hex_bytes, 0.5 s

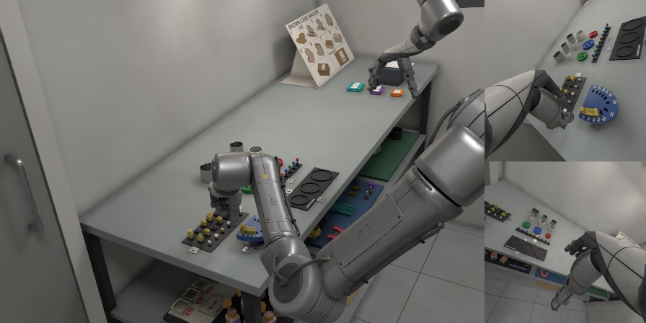R 358 535 1306, 0 100 0, -72 0 70, 104, tips 9 -10 133, 25 112 135, 7 113 135, -11 113 131. L -87 755 1081, 1 100 2, 32 2 -95, 7, tips 16 -33 134, 17 -65 135, 7 -47 80, -11 -43 72. Base. Camera 843, -4 48 88, 100 8 0

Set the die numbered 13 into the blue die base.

8008008008008008000008008008008008008008008008008008008005E16CD8527DF7D6383F1F7FE80980D7FF7DE80B8008008008007F3808800800800
